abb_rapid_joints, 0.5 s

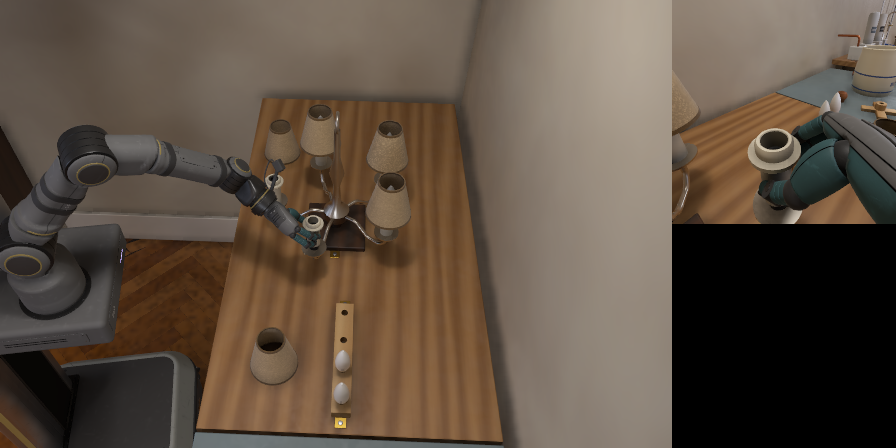R joints -4 34 17 98 90 -49 -4, 629 48 154, 70 13 -70, 19 -98 1, 23, tips 13 20 104, 18 55 105, 3 56 105. Torso joints 494. Base. Camera 563 -802 1165, 9 65 -76, 99 -13 1
MoveAbsJ [-3.7,34.4,16.5,98.2,90.0,-48.5,-3.5], vmax, fine, tool0;
g_MoveTo 23.1;
Set_thumb [12.9,19.7,104.2];
Set_index [18.2,54.9,105.4];
Set_middle [3.4,55.9,105.1];
Set_torso [494.4];
Set_base [0.0,0.0,0.0];

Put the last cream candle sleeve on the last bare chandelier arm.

MoveAbsJ [-4.3,36.3,15.8,98.5,87.7,-48.3,-0.5], vmax, fine, tool0;
g_MoveTo 9.4;
Set_thumb [11.9,19.7,104.2];
Set_index [17.2,54.9,105.4];
Set_middle [3.4,54.9,105.1];
Set_base [-0.1,-0.1,0.0];
